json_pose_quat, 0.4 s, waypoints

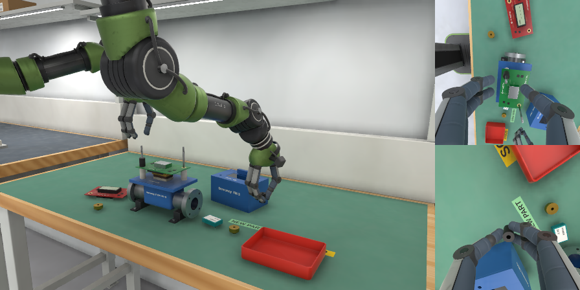R 548 -353 78, 0 1 -100, -82 58 1, 7, tips 0 -14 145, 12 10 146, -12 11 146. L 476 8 241, 0 1 -100, 99 -11 0, 43, tips 0 30 146, 12 -29 147, -12 -29 147. Base. Camera -292 -606 404, 89 42 -21, 42 -91 0
{"right": {"position": [0.548, -0.353, 0.078], "rotation": [0.000, 0.459, -0.889, -0.003], "gripper": 0.007, "thumb": [0.000, -0.014, 0.145], "index": [0.012, 0.010, 0.146], "middle": [-0.012, 0.011, 0.146]}, "left": {"position": [0.476, 0.008, 0.241], "rotation": [0.001, -0.744, -0.668, -0.003], "gripper": 0.043, "thumb": [0.000, 0.030, 0.146], "index": [0.012, -0.029, 0.147], "middle": [-0.012, -0.029, 0.147]}, "base": [0.000, 0.000, 0.000]}

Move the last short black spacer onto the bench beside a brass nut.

{"right": {"position": [0.550, -0.367, 0.048], "rotation": [-0.001, 0.453, -0.891, 0.000], "gripper": 0.000, "thumb": [0.000, -0.008, 0.143], "index": [0.012, 0.006, 0.144], "middle": [-0.012, 0.005, 0.144]}, "left": {"position": [0.476, -0.002, 0.232], "rotation": [0.001, -0.747, -0.665, -0.001], "gripper": 0.042, "index": [0.012, -0.030, 0.147], "middle": [-0.012, -0.030, 0.147]}}
